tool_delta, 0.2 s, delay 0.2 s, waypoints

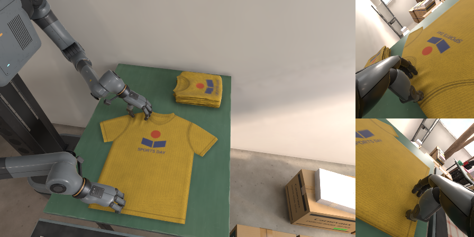R -230 841 290, 1 100 -1, 99 -1 -14, 49, tips 17 13 123, 26 79 125, 6 79 125, -15 78 121. L -168 841 694, 0 100 -1, -99 1 12, 48, tips 17 -14 124, 26 -78 125, 6 -79 124, -15 -78 121. Base. Camera 858, 1 78 63, 100 -2 0

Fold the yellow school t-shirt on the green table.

R500500503499499500486t500506500i499491500m500492500r500492500 L500500502500500500487t500495500i500508500m500508500r500508500
